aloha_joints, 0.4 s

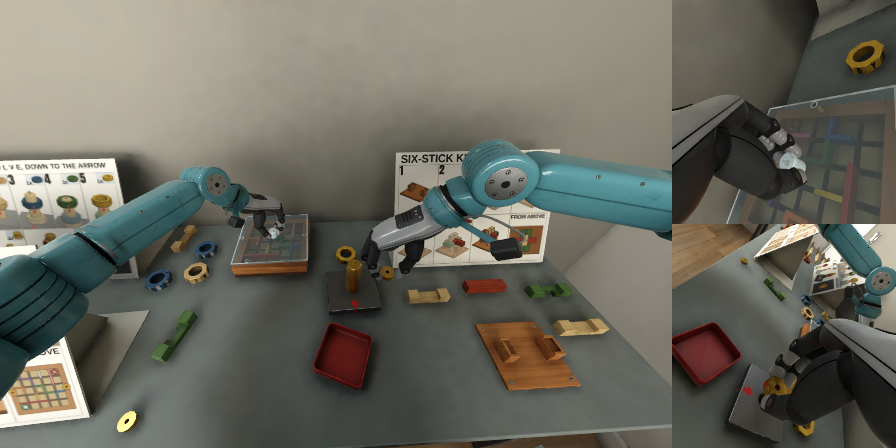R joints 101 68 -84 131 99 -57 -8, 402 -173 168, 0 0 -100, 35 94 0, 18, tips 16 29 125, 24 63 126, 6 62 125. L joints 87 14 -76 55 85 -55 -19, 663 37 76, 2 -1 -100, -57 82 -1, 11, tips 16 -32 124, 25 -57 126, 7 -58 125. Torso joints 238. Base. Head -14 41. Camera 179 -20 500, 73 -18 -66, -24 -97 0
[1.526, 0.247, -1.333, 0.965, 1.475, -0.951, -0.333, 0.11, 0.016, -0.032, 0.124, 0.025, -0.057, 0.126, 0.007, -0.058, 0.125, 1.764, 1.189, -1.474, 2.281, 1.724, -1.002, -0.145, 0.19, 0.016, 0.029, 0.125, 0.024, 0.063, 0.126, 0.006, 0.062, 0.125, 0.238, 0.000, 0.000, 0.000, -0.246, 0.717]

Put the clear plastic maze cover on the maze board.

[1.517, 0.251, -1.333, 0.969, 1.470, -0.940, -0.332, 0.00, 0.017, -0.038, 0.123, 0.023, -0.053, 0.125, 0.007, -0.055, 0.124, 1.765, 1.189, -1.474, 2.281, 1.724, -1.003, -0.144, 0.03, 0.017, 0.040, 0.122, 0.023, 0.057, 0.124, 0.006, 0.057, 0.123, 0.238, 0.000, 0.000, 0.000, -0.246, 0.717]
